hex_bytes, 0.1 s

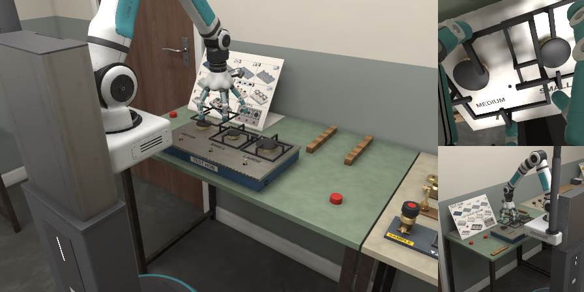R -11 488 1186, 0 100 -1, -35 -1 -94, 124, tips 0 -74 147, 89 -29 145, 37 50 147, -43 60 146, -91 -30 144. Base. Camera 632, -1 47 88, 100 3 0

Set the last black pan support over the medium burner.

7377D78178007FF8104F18008008008008008008008008007F17FF801800800800800800800
